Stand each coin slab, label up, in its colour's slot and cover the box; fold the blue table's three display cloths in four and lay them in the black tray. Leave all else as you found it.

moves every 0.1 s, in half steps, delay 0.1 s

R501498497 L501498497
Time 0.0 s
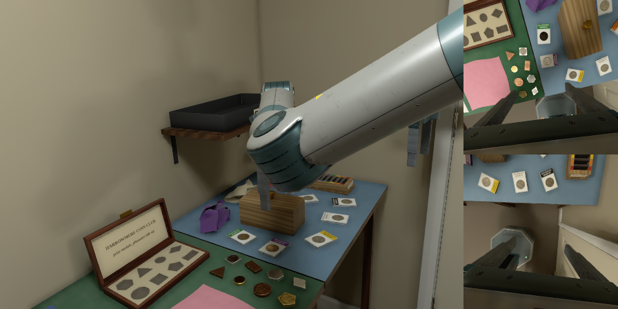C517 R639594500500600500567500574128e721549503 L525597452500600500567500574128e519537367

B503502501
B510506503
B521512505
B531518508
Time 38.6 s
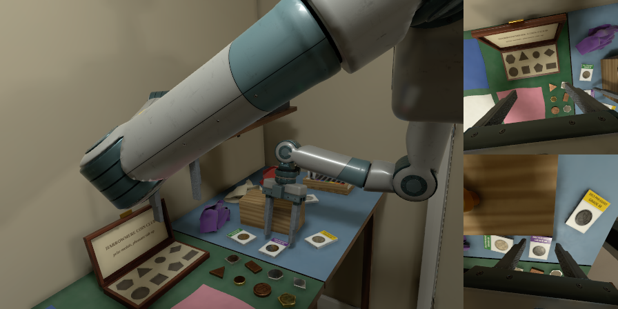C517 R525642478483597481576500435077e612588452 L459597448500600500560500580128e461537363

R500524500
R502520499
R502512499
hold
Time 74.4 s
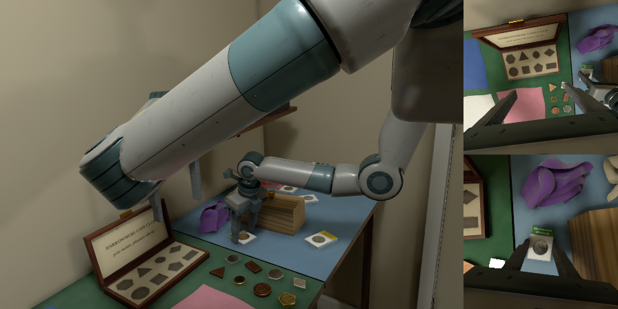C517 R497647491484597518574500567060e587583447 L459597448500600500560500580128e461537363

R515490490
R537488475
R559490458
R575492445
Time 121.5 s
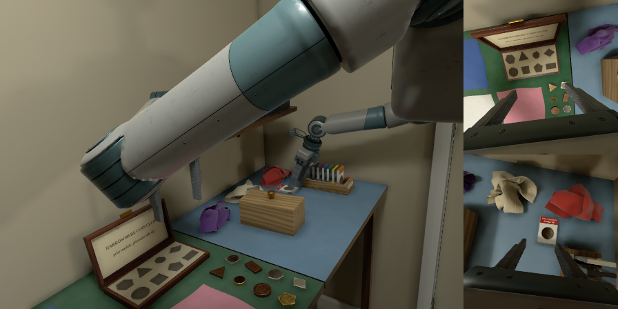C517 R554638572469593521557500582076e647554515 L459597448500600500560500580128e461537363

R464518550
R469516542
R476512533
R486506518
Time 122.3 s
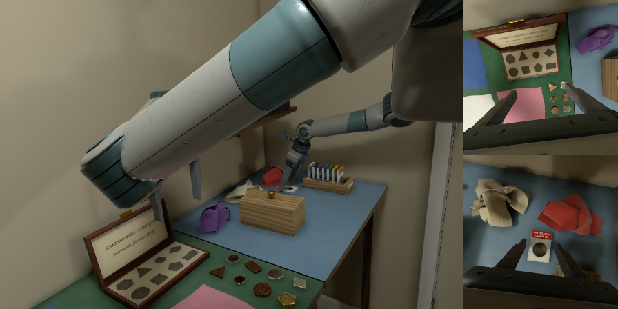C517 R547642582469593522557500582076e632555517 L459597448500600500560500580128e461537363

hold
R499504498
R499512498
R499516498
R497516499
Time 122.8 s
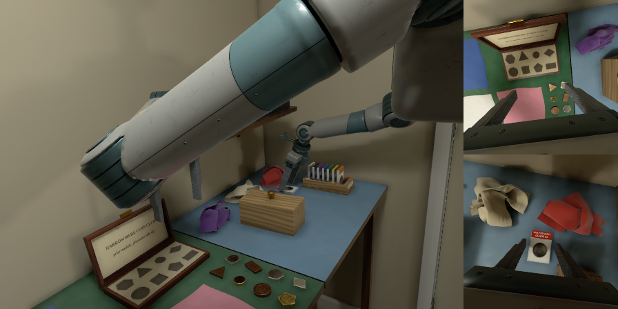C517 R547644582469593522557500582076e631556516 L459597448500600500560500580128e461537363

R497510499
hold
hold
hold
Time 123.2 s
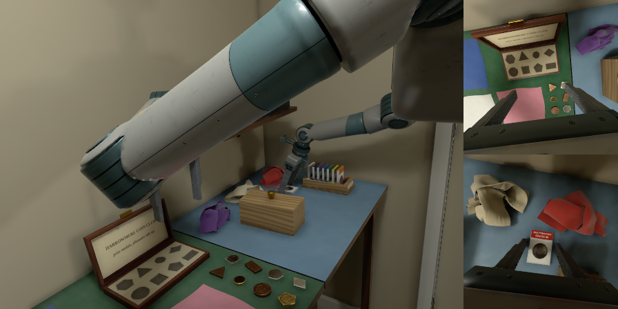C517 R546646583469593522557500582076e629556516 L459597448500600500560500580128e461537363

R501496497502500499496
hold
hold
R501498497500500500496
hold
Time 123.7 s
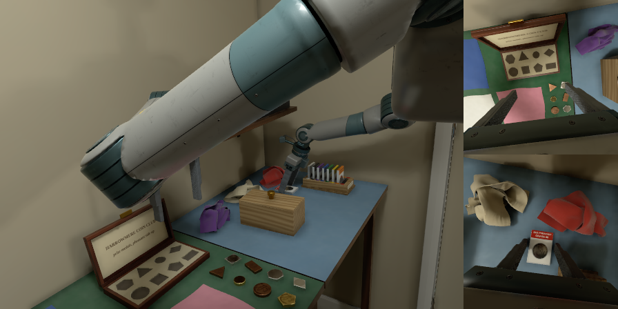C517 R546646583469593522557499582072e630556516 L459597448500600500560500580128e461537363

R501496497500500500496
hold
R501496497500500500496
hold
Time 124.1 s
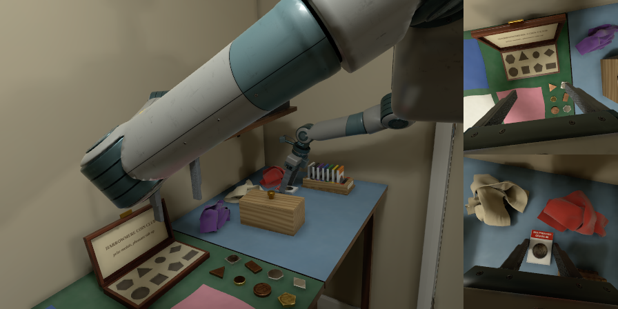C517 R546646583469593522557500582064e630556516 L459597448500600500560500580128e461537363

R501498497500500500496
hold
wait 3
R503492490
R509486479
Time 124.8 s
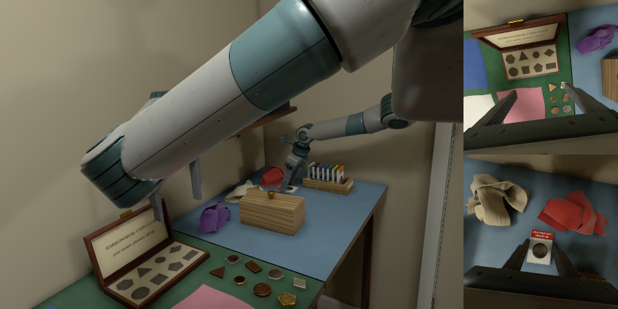C517 R546646583469593522557500582060e629556516 L459597448500600500560500580128e461537363

R531484454
R556488427
R574492407
R580496401
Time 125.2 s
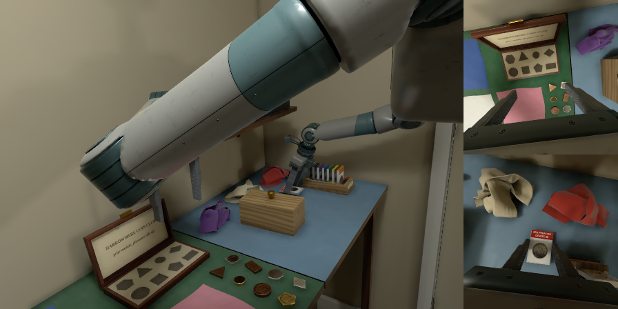C517 R552645574470593522558499582060e638557514 L459597448500600500560500580128e461537363

R581498398
R582498400
R582498400
R582498400
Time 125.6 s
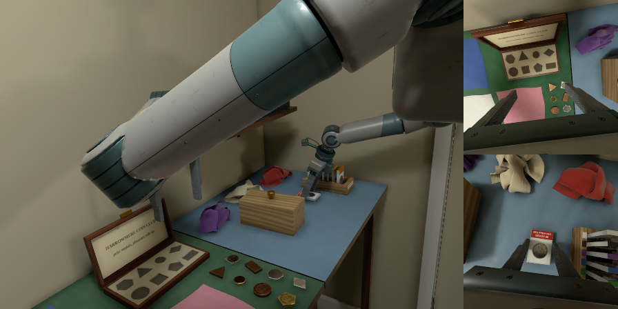C517 R566644557469593522558499582060e658556508 L459597448500600500560500580128e461537363

R576500407
R565504419
R544506442
R526508467
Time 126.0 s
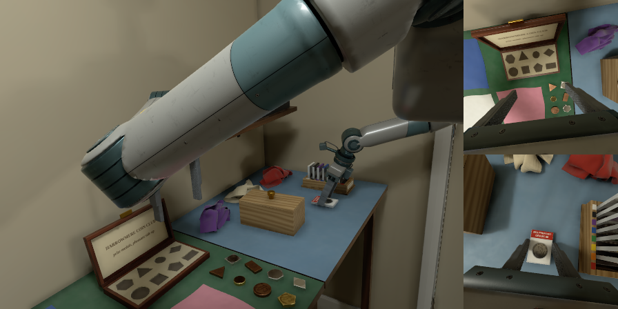C517 R578645542469593522557499582060e673552502 L459597448500600500560500580128e461537363

hold
R503502492
hold
hold
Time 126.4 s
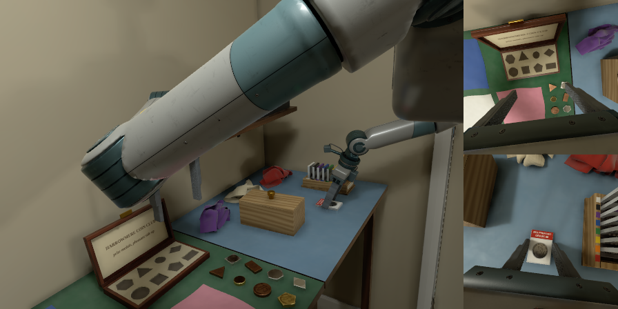C517 R580646540469593522557500582060e676552500 L459597448500600500560500580128e461537363

R501498497
hold
R499498498500500500517
hold
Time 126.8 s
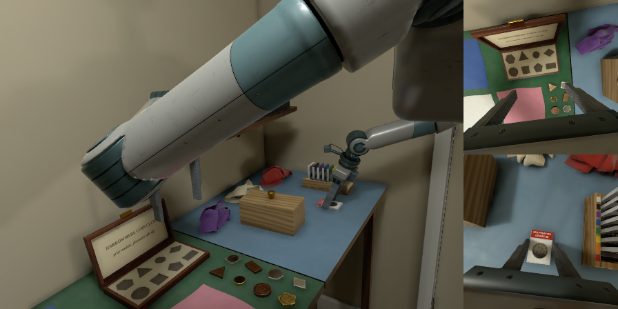C517 R580646539469593522557500582060e676552500 L459597448500600500560500580128e461537363

R501498497
hold
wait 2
R499496498499500496500
R498496501495500491500
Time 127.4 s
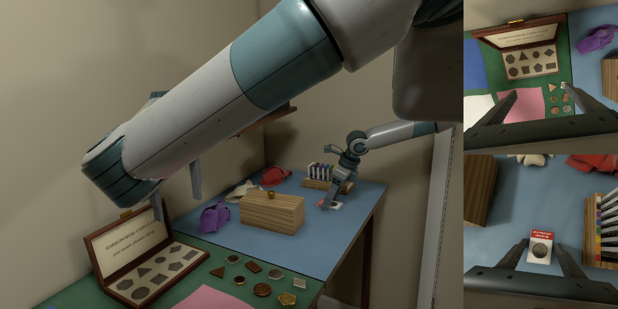C517 R580646539469593522557500582077e676552500 L459597448500600500560500580128e461537363

R494494502489500483500
R493494503485500478500
R493494503481500473500
R493494503481500473500
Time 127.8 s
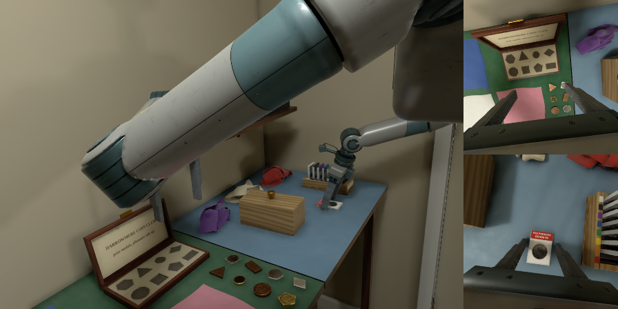C517 R579646540477596517557499582077e671552503 L459597448500600500560500580128e461537363

R494494502480500471500
R494496500480500471500
R494496502481500473500
R494496502483500472500
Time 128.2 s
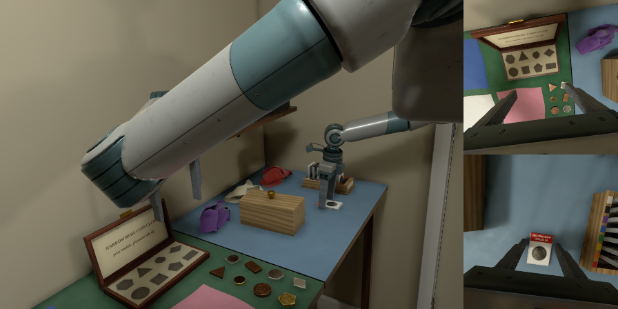C517 R578646541493600505558500582077e660553509 L459597448500600500560500580128e461537363

R493496503483500472500
R492496501482500470500
R493496503480500471500
R493496503481500473500
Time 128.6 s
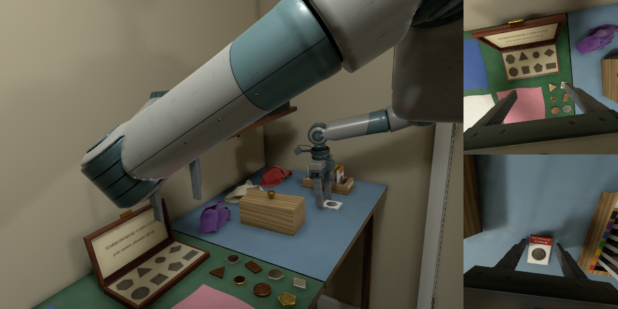C517 R577646542509599494557500582077e647555513 L459597448500600500560500580128e461537363

R494496502485500478500
R496496500489500483500
R499496496494500490500
R499496498498500494500
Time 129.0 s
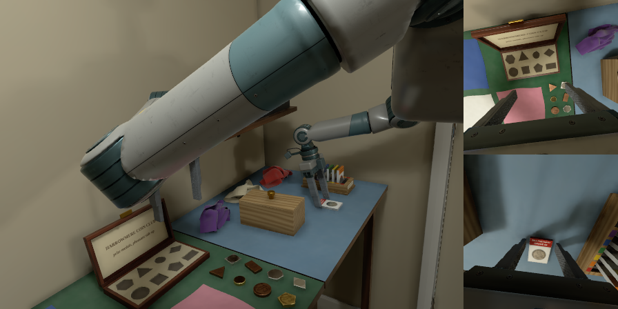C517 R576646542523596484557500582077e634556516 L459597448500600500560500580128e461537363

hold
hold
hold
R503502497
R505506496
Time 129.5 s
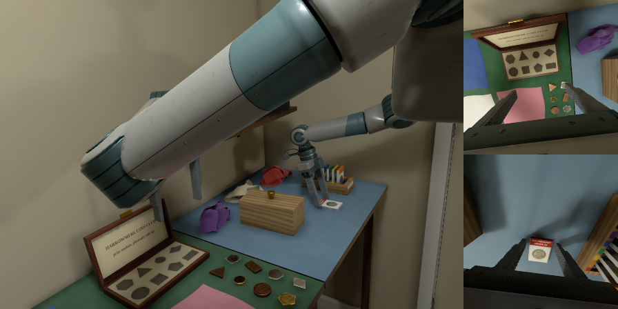C517 R576645543525595483557500582077e631556516 L459597448500600500560500580128e461537363

R505506496
hold
hold
hold
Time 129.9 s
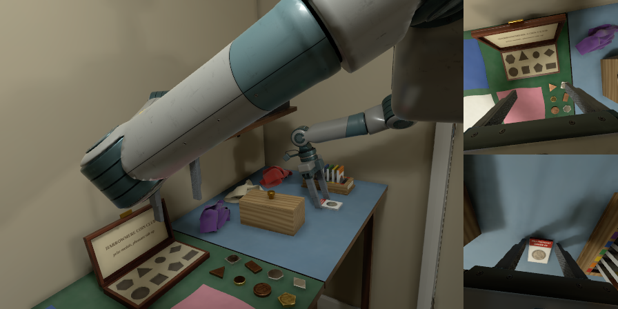C517 R576647542525595483557500582077e631556516 L459597448500600500560500580128e461537363

R501498497500500500494
hold
hold
R499498498500500500494
hold
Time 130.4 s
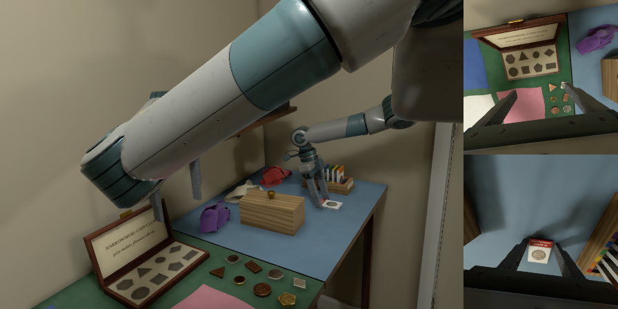C517 R576647542525595483557500582071e631556516 L459597448500600500560500580128e461537363

R499496498500500500494
R501496497
R501496497500500500494
hold
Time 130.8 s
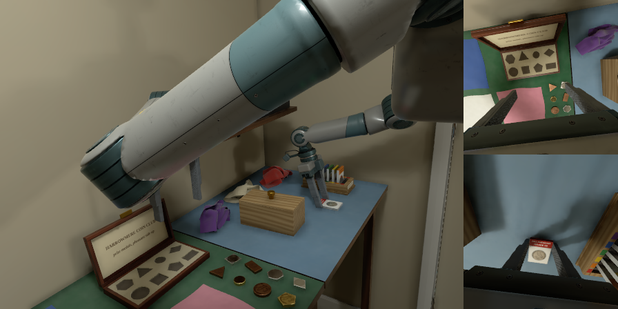C517 R576647542525595483557500582060e631557516 L459597448500600500560500580128e461537363

hold
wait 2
R502486495
R504472494
R508454493
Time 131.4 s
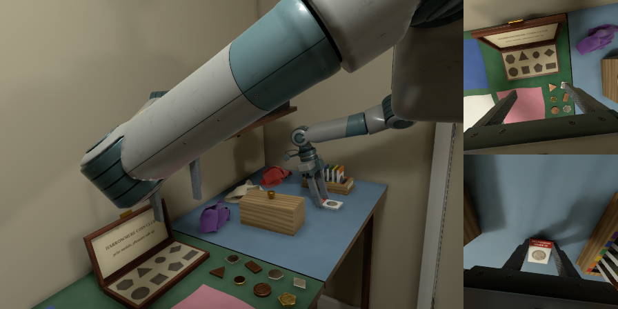C517 R576646542525595483557500582059e631556516 L459597448500600500560500580128e461537363

R512442491
R517440494503500503500
R518446497505500509500
R520458501512500519500
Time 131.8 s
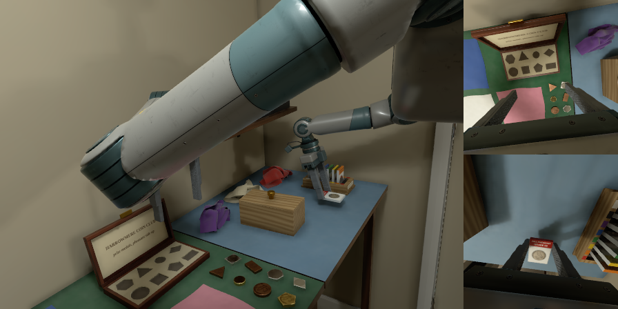C517 R578637541524596484557499582059e637554517 L459597448500600500560500580128e461537363

R517466506517500528500
R518472508523500532500
R519472510524500534500
R520474512524500536500
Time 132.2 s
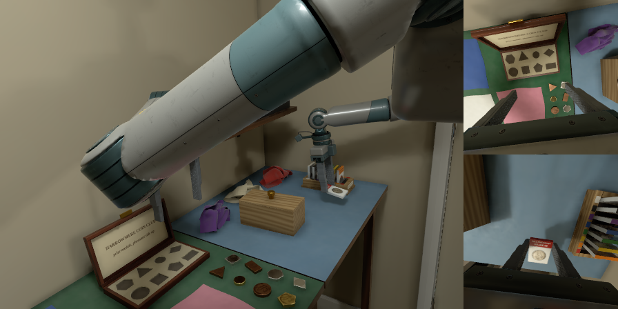C517 R581632543509599495557499582059e652549517 L459597448500600500560500580128e461537363

R520472514524500536500
R520472514524500536500
R522472513524500536500
R522472513524500534500
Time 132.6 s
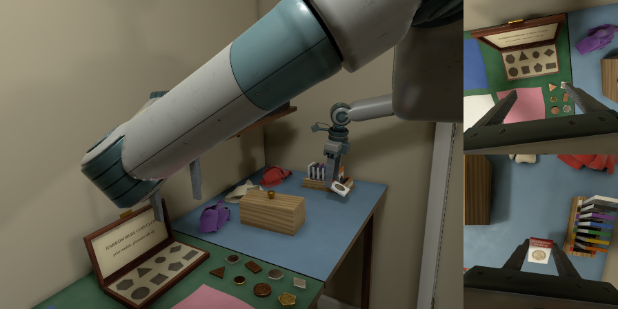C517 R585627545488599510558499582059e670542514 L459597448500600500560500580128e461537363

R522474513524500534500
R521474516524500536500
R520474518524500536500
R522474519524498536500
